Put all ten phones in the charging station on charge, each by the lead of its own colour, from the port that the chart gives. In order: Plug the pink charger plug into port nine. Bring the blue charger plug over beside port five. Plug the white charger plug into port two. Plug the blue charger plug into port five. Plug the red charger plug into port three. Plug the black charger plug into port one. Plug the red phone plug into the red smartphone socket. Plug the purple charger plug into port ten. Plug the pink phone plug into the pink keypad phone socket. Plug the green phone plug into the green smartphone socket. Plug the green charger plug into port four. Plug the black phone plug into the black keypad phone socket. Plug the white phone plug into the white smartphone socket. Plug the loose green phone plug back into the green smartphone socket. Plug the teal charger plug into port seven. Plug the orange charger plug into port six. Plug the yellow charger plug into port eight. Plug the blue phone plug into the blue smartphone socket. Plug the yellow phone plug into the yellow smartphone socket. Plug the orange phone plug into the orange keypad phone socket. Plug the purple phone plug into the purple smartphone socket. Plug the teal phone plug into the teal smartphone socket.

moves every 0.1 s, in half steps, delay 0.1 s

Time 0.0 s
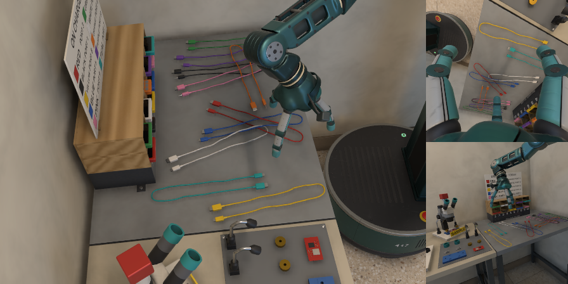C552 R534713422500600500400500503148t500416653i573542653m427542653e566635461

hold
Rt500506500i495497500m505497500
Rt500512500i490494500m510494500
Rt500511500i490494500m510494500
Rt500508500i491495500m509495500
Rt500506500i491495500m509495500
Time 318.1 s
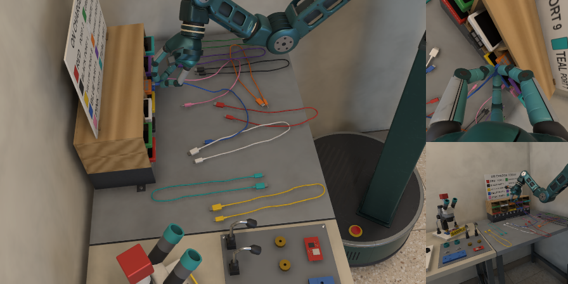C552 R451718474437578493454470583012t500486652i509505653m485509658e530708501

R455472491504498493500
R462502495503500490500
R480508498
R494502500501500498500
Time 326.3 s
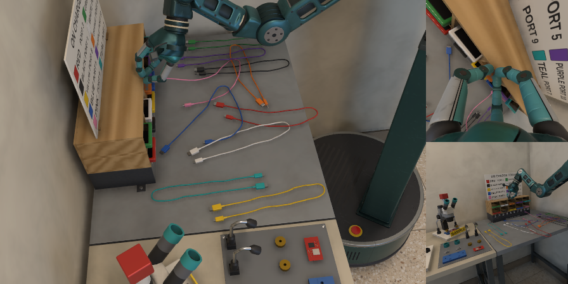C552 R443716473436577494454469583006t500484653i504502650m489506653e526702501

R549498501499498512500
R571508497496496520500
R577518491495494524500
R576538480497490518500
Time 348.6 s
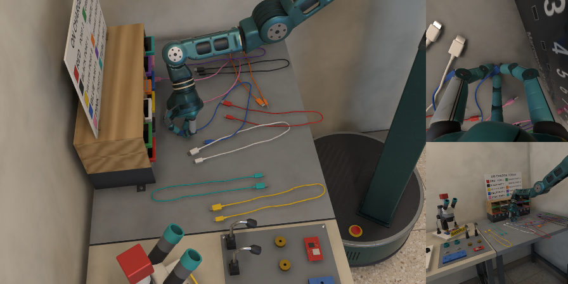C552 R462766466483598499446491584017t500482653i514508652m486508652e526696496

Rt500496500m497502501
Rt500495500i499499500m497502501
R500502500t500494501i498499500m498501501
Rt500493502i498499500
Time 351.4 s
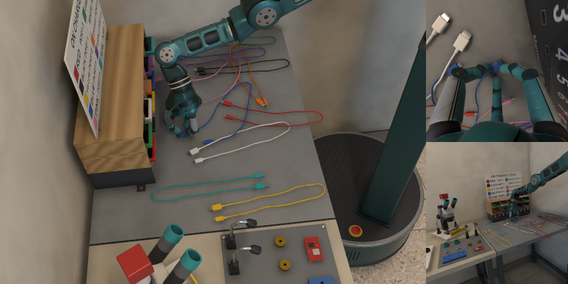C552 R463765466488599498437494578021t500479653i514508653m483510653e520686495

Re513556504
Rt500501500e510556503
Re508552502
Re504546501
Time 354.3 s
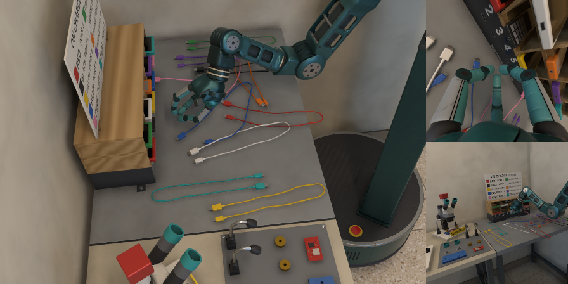C552 R462746467425565493459462583010t500486652i512507653m489507652e553735501

hold
hold
hold
R499500502 B500500501
R501500504 B501500503
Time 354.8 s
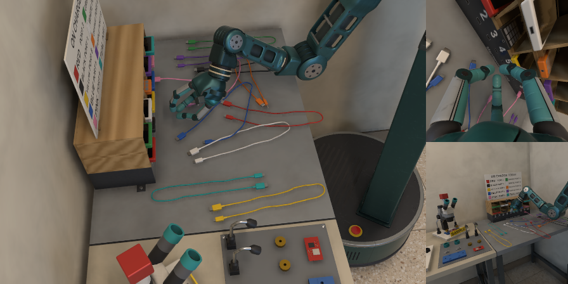C552 R462745467424565493459462583011t500486653i512507653m488507652e553735501

R501500504500502500500 B502500505
R503500505 B502500508
R502500507500502500500 B502500510
R503500511500502500500 B503500513
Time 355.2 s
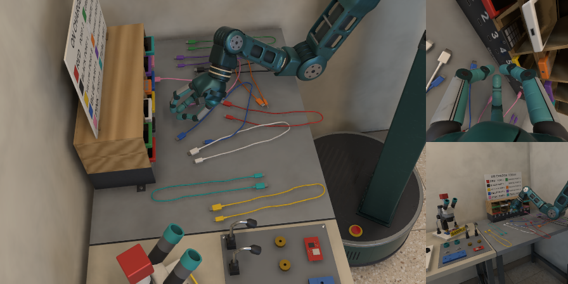C552 R462745465424565492459462583011t500486653i512507653m488507652e553736500

R502500515500504500500 B504500514
R501500519500504500500 B504500516
R500500523500506500500 B505500517
R501500525500506500500 B505500519
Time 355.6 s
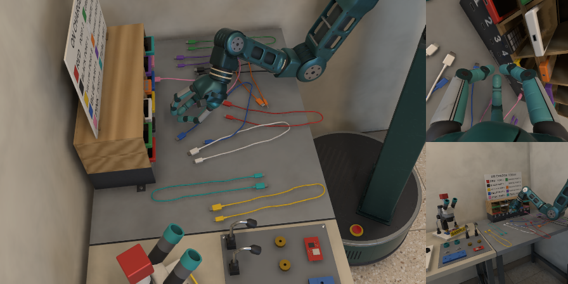C552 R463745463424564491457462582011t500486653i512507653m488507652e552736500

R502500530500506500500 B506500521
R501500532500508500500 B506500522
R501500534500508500500 B506500523
R500500537500508500500 B506500523
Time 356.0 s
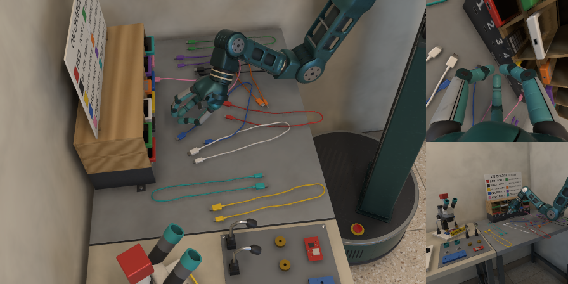C552 R463745462424564490457462582011t500486653i512507653m488507652e552737500

R499500539500508500500 B506500524
R499500541500510500500 B506500524
R499500541500510500500 B507500525
R499500541500510500500 B507500524
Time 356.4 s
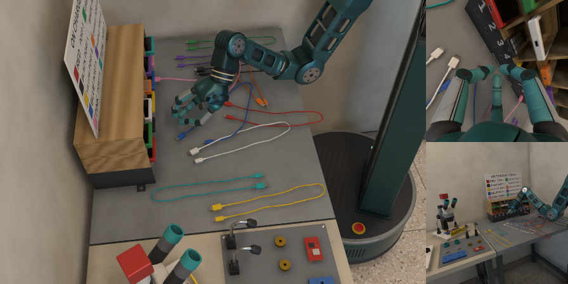C552 R463745461424564489456462581011t500486653i512507653m488507652e551738500

R499500541500510500500 B506500524
R498500543500510500500 B506500524
R501500542502510501500 B506500523
R499500541502510501500 B506500522
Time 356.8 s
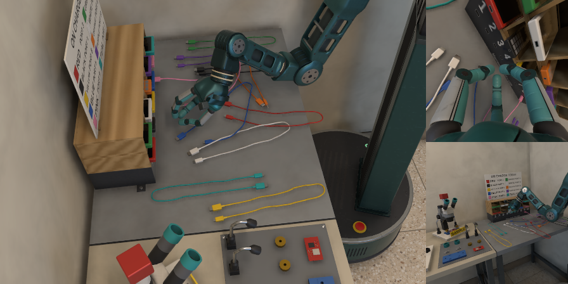C552 R464745461424564489456462581011t500486653i512507653m488507652e550740500

R497500541500508500500 B506500521
R497500541500508500500 B506500520
R498500537500508500500 B505500519
R497500534500508500500 B504500517
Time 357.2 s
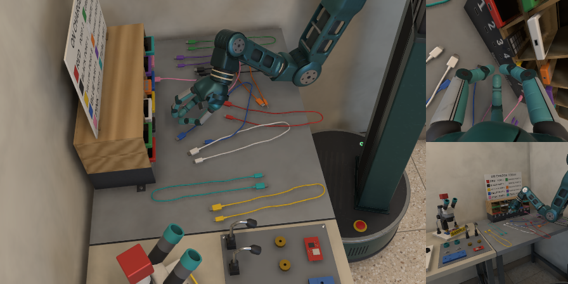C552 R463745462424564489456462581011t500486653i512507653m488507652e550740500

R497500532500508500500 B504500515
R498500531500508500500 B504500513
R496500528500506500500 B503500511
R495500524500506500500 B502500509
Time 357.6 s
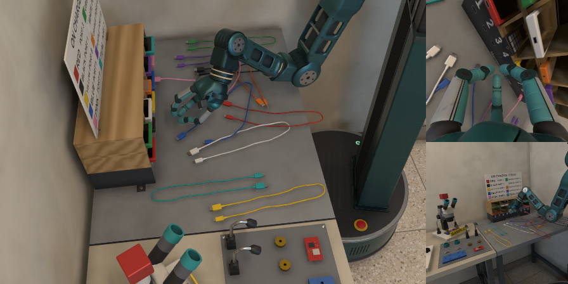C552 R463745463424564490457462582011t500486653i512507653m488507652e549741500

R498500520500506500500 B502500506
R499500518 B501500504
R496500513500502500500
R495500509500502500500
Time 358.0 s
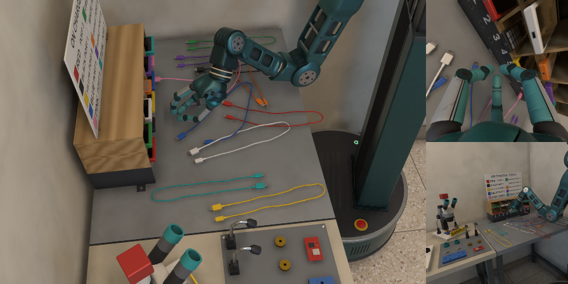C552 R462745465424564491458462583011t500486653i512507653m488507652e549741501

R498498508
hold
R499500504
hold
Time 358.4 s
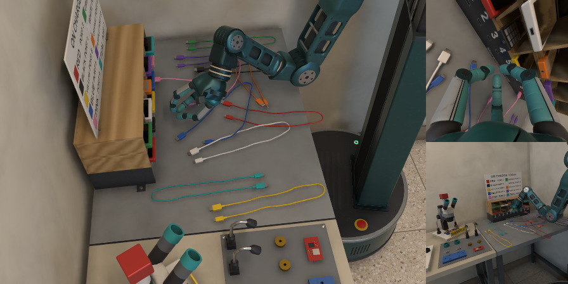C552 R462745466424564492459462583011t500486653i512507653m488507652e549741501

hold
hold
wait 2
Re506494502
R500502500e510486503
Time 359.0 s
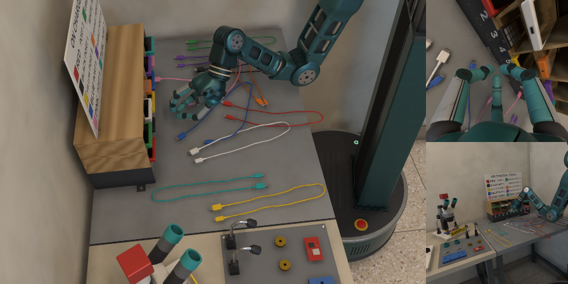C552 R462745467424564492459462583011t500486653i512507653m488507652e549741501

Re513482504
Re515480504
Re515476504
Re517472505
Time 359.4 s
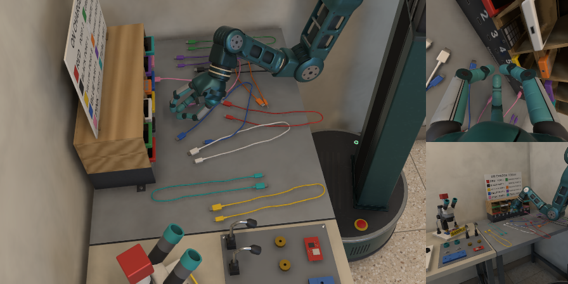C552 R462745467424564492459462583011t500486653i512507653m488507652e552736502

Re519468505
Re519466505
Re517464505
Re517464505
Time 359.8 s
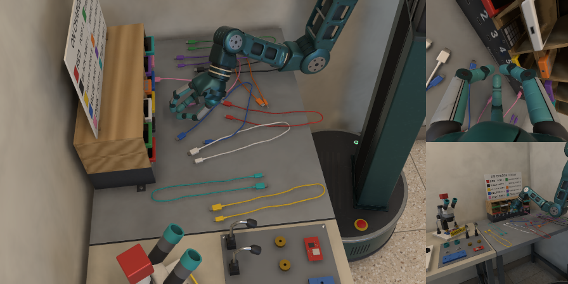C552 R462745467424564492459462583011t500486653i512507653m488507652e556729503

Re515462504
Re515462504
Re513462504
Re512462503
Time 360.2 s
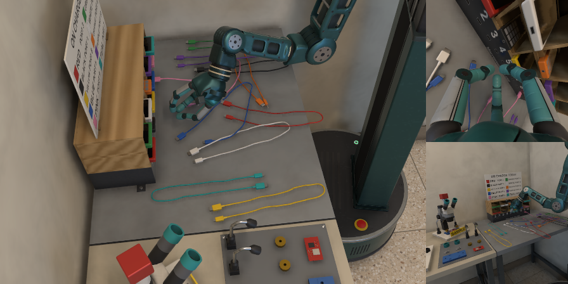C552 R462746467424564492459462583011t500486653i512507653m488507652e559721504

Re510460503
Re510460503
Re508466502
R500498500e506472502
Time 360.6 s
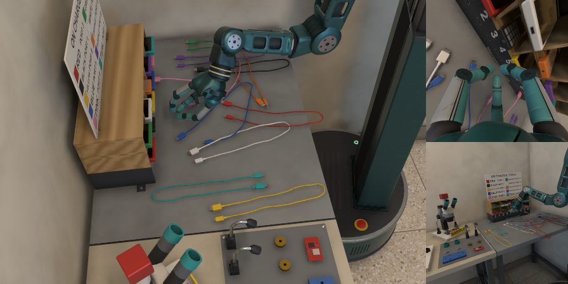C552 R462746467424564492459462583011t500486653i512507653m488507652e561713505

R500498500e504478501
Re502482501
hold
R500498500
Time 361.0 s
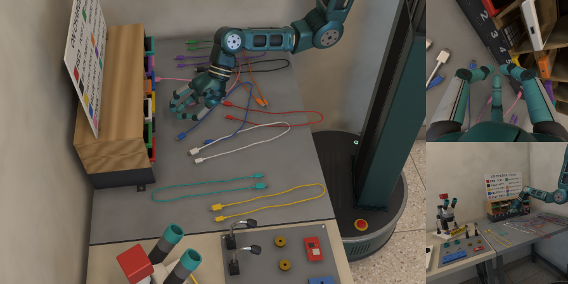C552 R462745467424564492459462583011t500486653i512507653m488507652e561709505

hold
hold
hold
R496510501507490496500
R491522504515480490500
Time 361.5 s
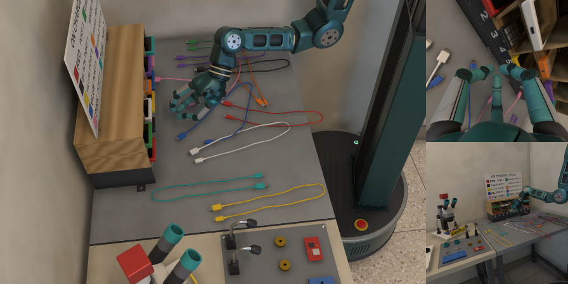C552 R462746467425565491456461581011t500486653i512507653m488507652e560709504

R491520504521468483500
R493512502527458477500
R493506502527454470500
R494504500525456463500
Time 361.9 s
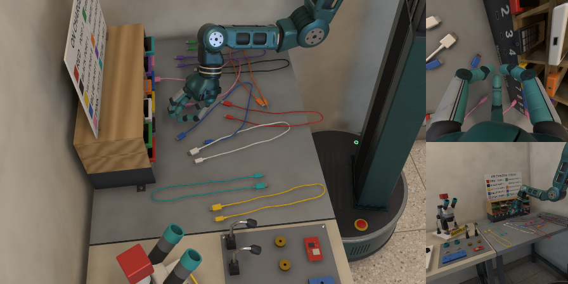C552 R460750467439578485430457557011t500486653i512507653m488507652e547705502

R492502500520462458500
R492502500517470455500
R494500500512482458500
R496500499509492461500
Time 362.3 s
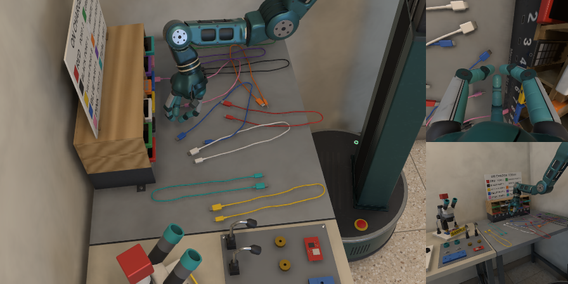C552 R460751467470594485409476535011t500486653i512507653m488507652e526692497

R496510501507496469500
R494516500506498479500
R498512501503500488500
R500504500
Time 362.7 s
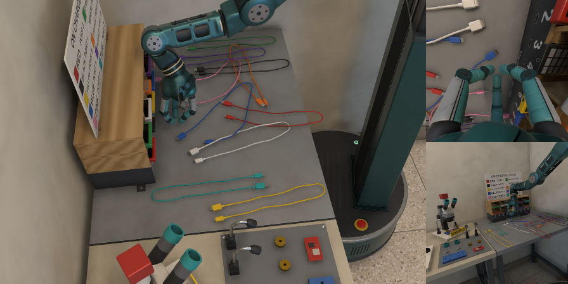C552 R459753467486598488406491533011t500486653i512507653m488507652e513679495

hold
hold
hold
hold
R500502500
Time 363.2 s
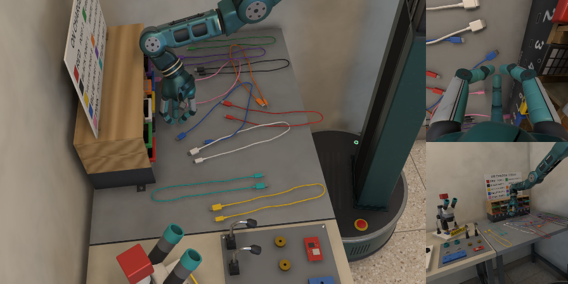C552 R459753467486598488406491533011t500486653i512507653m488507652e513678495

hold
hold
hold
R500498500
Re502508501
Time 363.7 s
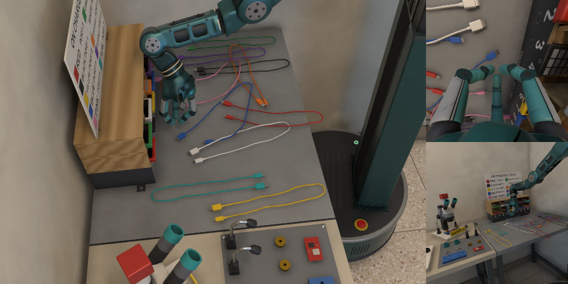C552 R459754467486598488406491533011t500486653i512507653m488507652e513678495

Re504522501
Re506534500
R500500500e506536500
Re504530501
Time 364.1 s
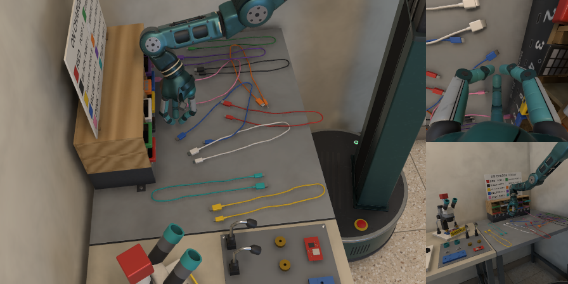C552 R459754467486598488406491533011t500486653i512507653m488507652e514684495

hold
hold
hold
hold
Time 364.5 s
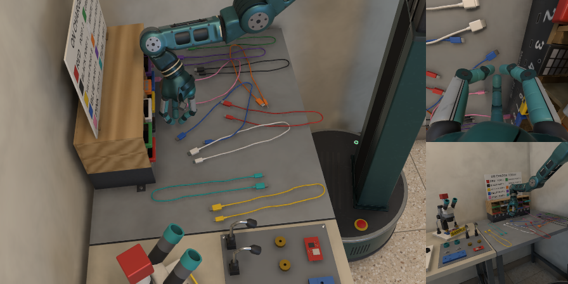C552 R459754467486598488406491533011t500486653i512507653m488507652e514686495

Rt500498500i502501500m498501500
Rt500496500m497502500
hold
Rt500496499m497502500
Rt500496500m497502500
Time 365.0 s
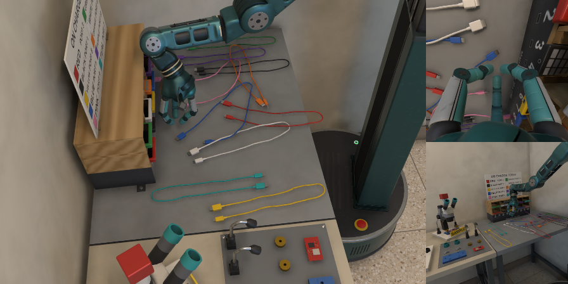C552 R459754467486598488406491533016t500482653i514508653m486508652e514686495

Rt500495500m497502500
Rm496502500
Rm496502500
Rt500499500
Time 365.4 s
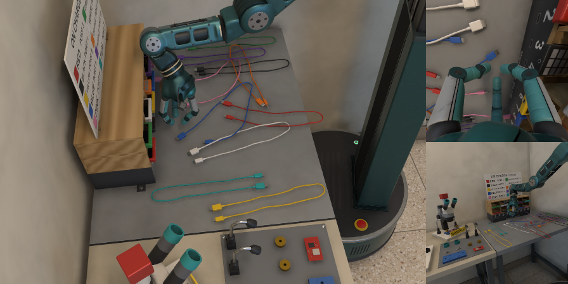C552 R459754467486598488406491533023t500477652i514508653m482510652e514686495

hold
hold
R500504500e500506500
R500516500e500518500
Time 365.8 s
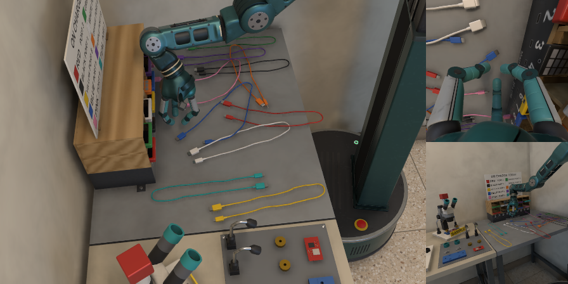C552 R459754467486598488406491533025t500477652i514508653m480512652e514687495

R500524500e500526500
R500522500e500524500
R500512500e500512500
Re500502500
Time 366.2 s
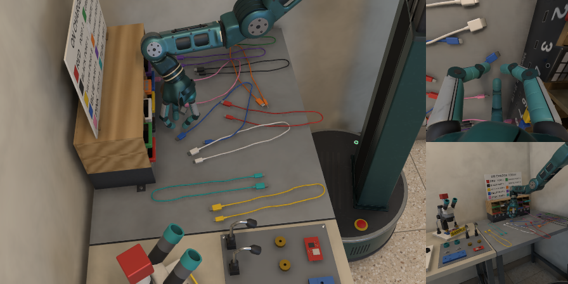C552 R459758467486598488406491533025t500477652i514508653m480512652e514691495

hold
hold
hold
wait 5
R506516485503508497500
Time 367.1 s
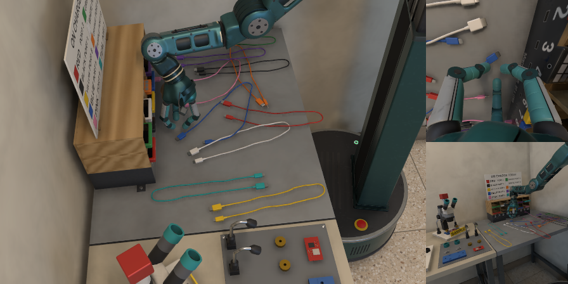C552 R459758467486598488406491533025t500477652i514508653m480512652e514691495

R510532472504514495500
R507534475504510495500
R503526490
R500516500
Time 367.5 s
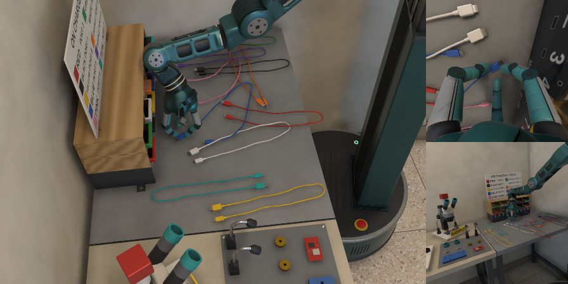C552 R461764463489599491408493539025t500477652i514508653m480512652e512687492

R499508502
R500504500
R500504500
hold
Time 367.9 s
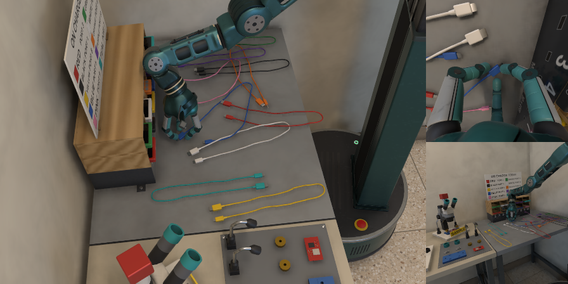C552 R461766463488599491408493539025t500477652i514508653m480512652e511686492

Ri500500499
hold
hold
hold
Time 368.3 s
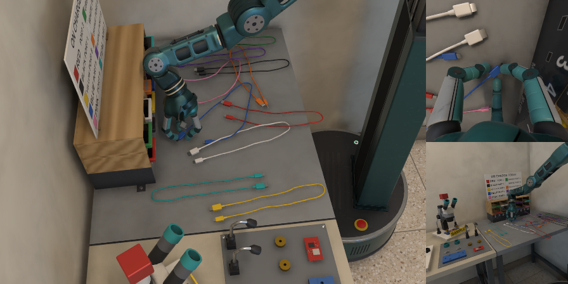C552 R461766463489599491408493539025t500477652i514508652m480512652e511686492

Ri500500501
Ri500500502
Ri500500502
Ri500500502
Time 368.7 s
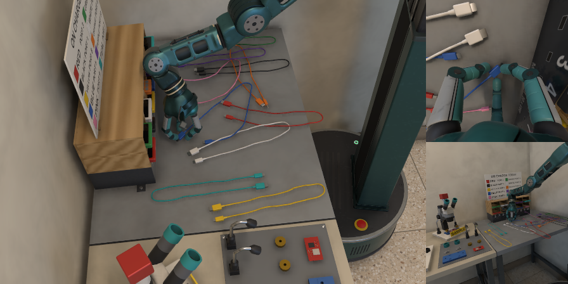C552 R461766463489599491408493539025t500477652i514508653m480512652e511686492

Rt500507500i500500501m508496501
hold
Ri500500499m508496501
Rt500504500i501501497m507496499
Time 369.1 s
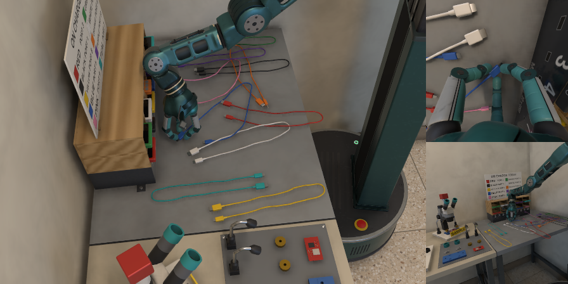C552 R461765463488599491408493539017t500482653i514508654m485509654e511686492

Rt500505500i502501498m510494498
Rt500507499m511494497
Rt500509497i500500501m511494496
Rt500510495
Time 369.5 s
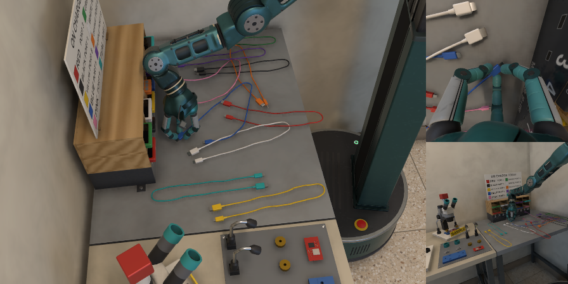C552 R461765463488599491408493539016t500482654i515509652m487507655e511686492

Rt500511493
Rt500512491
Rt500512491
Rt500512492
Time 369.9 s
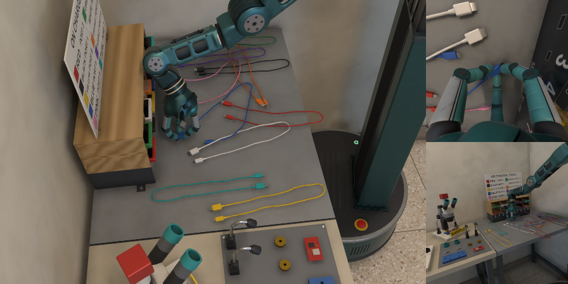C552 R461765463489599491408493539015t500484651i514508652m487508655e511686492

Rt500512494
hold
R502500501
R502492501
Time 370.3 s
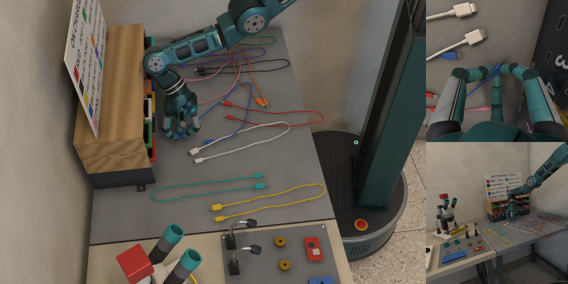C552 R461765463488599491408493539015t500485650i514508652m486508656e512686492

R500480500
R498472499t500497504i499500500
R500480500t500495506
hold
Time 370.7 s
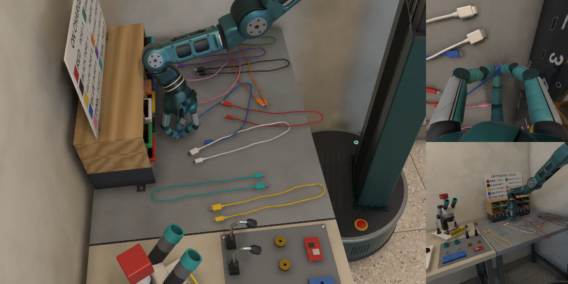C552 R461761463489599491408493539016t500482653i514508652m487508656e513689492

Rt500501502
Rt500509497m508495497
Rt500515492m508496497
hold
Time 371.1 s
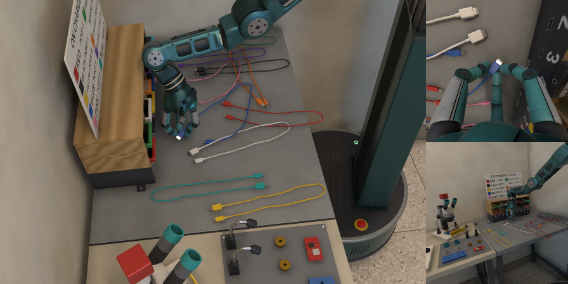C552 R461761463489599491408493539014t500478657i514508652m492504654e513689492

Rt500502497i495497500
Rt500496501
hold
hold
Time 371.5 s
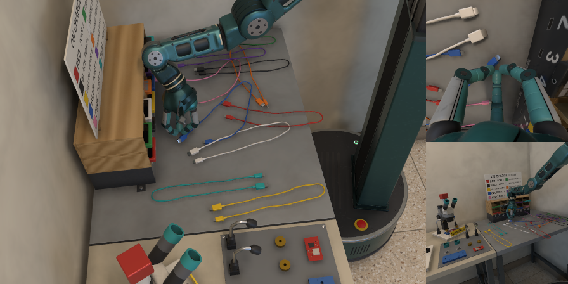C552 R461761463489599491408493539003t500485652i511506653m498501651e513689492

hold
hold
hold
hold
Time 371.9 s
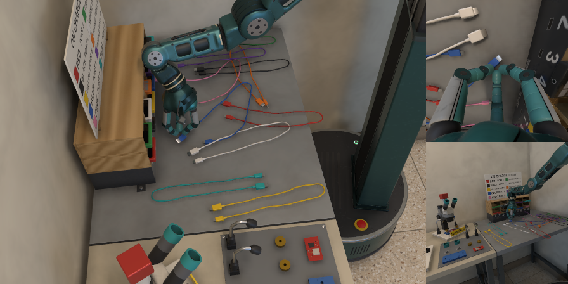C552 R461761463489599491408493539003t500485652i511506653m498501651e513689492

hold
hold
hold
hold
